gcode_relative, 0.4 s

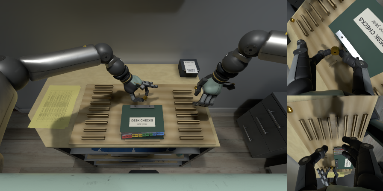R 490 -264 178, 1 21 -98, -100 0 -1, 37, tips 0 -28 145, 23 27 146, 0 26 147, -23 26 147. L 535 -2 124, -8 -51 -86, -73 62 -30, 18, tips 0 18 144, 23 -83 144, 0 -17 146, -23 -89 140. Base. Head 0 55. Camera 128 -1 720, 57 0 -82, 0 -100 0

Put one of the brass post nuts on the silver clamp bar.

T1 G91 G1 X0.0 Y0.0 Z0.0 A0.0 B0.0 C0.0 S37.1
T2 G91 G1 X-13.1 Y10.8 Z13.1 A-11.9 B5.1 C17.2 S3.0
